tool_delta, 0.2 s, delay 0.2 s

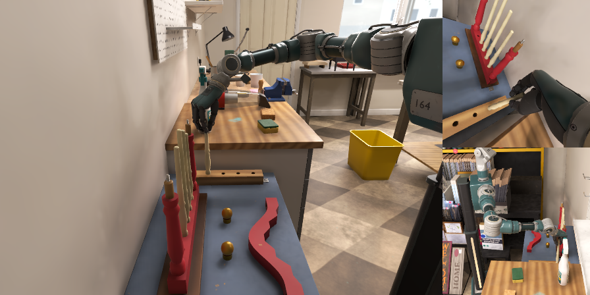R -54 302 837, -5 100 -2, -74 -5 -67, 6, tips 15 34 125, 24 54 126, 6 56 126, -10 40 66, -21 39 60. Base. Camera 1295, -1 41 91, 100 1 0

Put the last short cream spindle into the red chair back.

R508505460500500500494t501512496i499496498m500497498r500500497l501500497 B500500500
